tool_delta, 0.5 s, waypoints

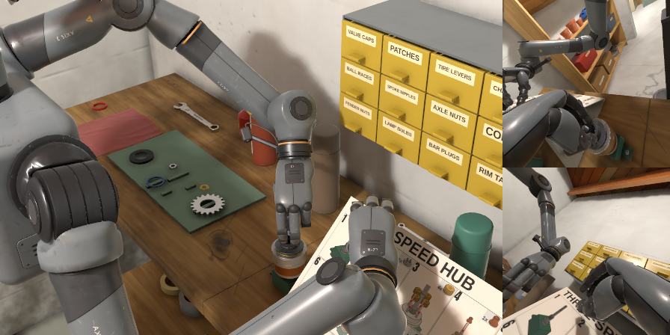R 150 649 815, 16 56 81, 8 -83 55, 12, tips 17 32 124, 25 61 124, 6 61 124, -14 61 121. L 32 748 932, 1 100 0, 1 0 100, 19, tips 18 -29 124, 25 -63 124, 6 -66 124, -14 -42 57. Base. Camera 1780, -3 54 84, 100 5 0

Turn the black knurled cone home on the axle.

R500500500t500500500i500500500m500499500r500500500 L498497501500500399499t500499500i500501500m500499500r500500500 B500500500
